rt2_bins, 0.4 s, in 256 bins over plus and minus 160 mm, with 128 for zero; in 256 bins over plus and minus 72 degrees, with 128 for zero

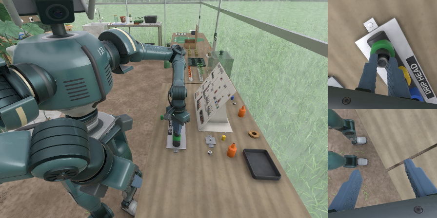R 381 -174 303, -6 43 -90, 99 16 1, 66. L 323 245 98, 0 -1 -100, -94 33 0, 16. Base. Camera 579 -326 648, -41 72 -56, 87 49 -1

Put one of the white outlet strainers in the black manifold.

0 128 128 128 128 128 128 103 128 128 128 128 128 128 188 128 128 128
